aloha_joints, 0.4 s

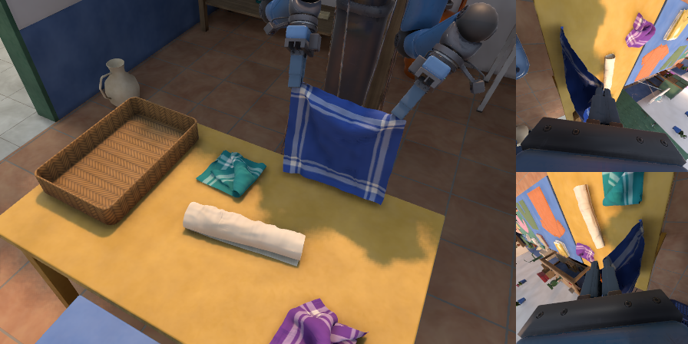R joints -41 -10 138 -14 -89 -59, 406 -3 284, 63 23 -75, -77 -1 -64, 9. L joints 28 -12 143 35 -103 -108, 405 247 293, 56 -33 -76, 80 0 60, 2. Torso joints 763. Base. Camera 1155 291 810, -61 -32 -72, -48 88 2
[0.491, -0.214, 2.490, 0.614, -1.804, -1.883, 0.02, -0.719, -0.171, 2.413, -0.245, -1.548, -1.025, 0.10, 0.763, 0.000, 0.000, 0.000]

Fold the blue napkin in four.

[0.491, -0.270, 2.481, 0.551, -1.851, -1.896, 0.00, -0.800, -0.285, 2.403, -0.291, -1.448, -0.924, 0.05, 0.763, 0.000, 0.000, 0.000]
